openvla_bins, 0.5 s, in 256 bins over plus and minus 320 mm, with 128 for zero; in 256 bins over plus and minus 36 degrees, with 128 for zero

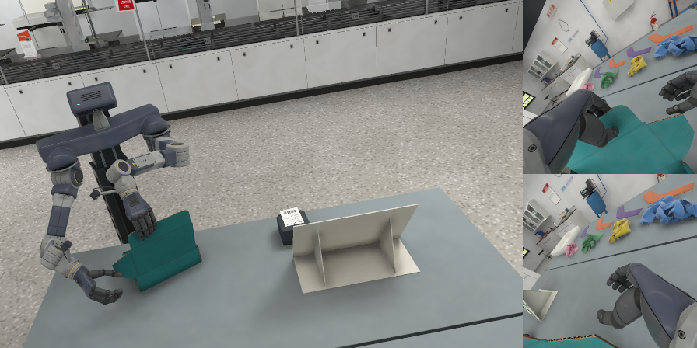R -474 364 1441, 93 9 36, 22 66 -72, 51, tips 15 14 124, 21 79 125, 4 79 125, -12 79 121, -28 82 109. L -403 208 1471, 24 91 33, -48 -18 86, 6, tips 15 -32 124, 21 -57 125, 4 -50 125, -12 -51 122, -27 -56 110. Base. Camera 1932, -14 -86 -50

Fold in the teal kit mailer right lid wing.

126 123 133 131 126 128 134 128 128 128 128 128 128 128 128 128 128 128 128 128 128 128 128 130 130 128 128 128 0 128 122 126 128 132 127 128 130 127 128 130 128 128 129 128 128 128 128
